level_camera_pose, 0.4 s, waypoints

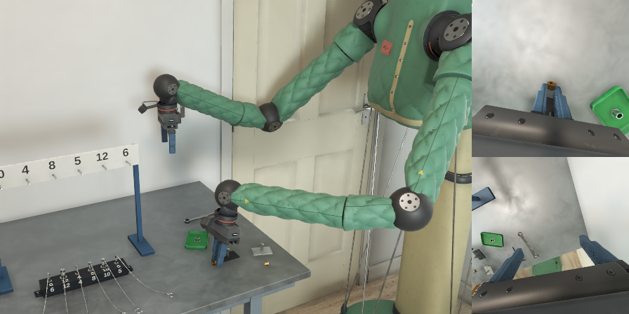R -232 664 1814, 0 100 0, -33 0 94, 110. L -45 885 1415, -17 98 -12, -59 0 81, 13. Camera 901, 0 36 93, 100 -1 0
R442666703500600500467500594110 L489721604483598488441500581013

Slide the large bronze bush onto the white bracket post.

R442666704 L488720603498600498436500577010
